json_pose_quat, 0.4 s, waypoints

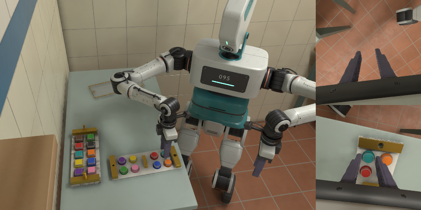R 424 -170 32, 0 -1 -100, 83 55 0, 39. L 450 210 113, 0 0 -100, -100 3 0, 38. Base. Camera 1256 33 1014, -73 -22 -64, -32 94 5
{"right": {"position": [0.424, -0.170, 0.032], "rotation": [0.003, 0.474, 0.881, -0.004], "gripper": 0.039}, "left": {"position": [0.450, 0.210, 0.113], "rotation": [0.001, 0.696, -0.718, -0.001], "gripper": 0.038}, "base": [0.000, 0.000, 0.000]}

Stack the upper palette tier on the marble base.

{"right": {"position": [0.433, -0.180, 0.064], "rotation": [0.014, 0.380, 0.925, -0.008], "gripper": 0.026}, "left": {"position": [0.449, 0.211, 0.113], "rotation": [-0.001, 0.693, -0.721, 0.001]}}
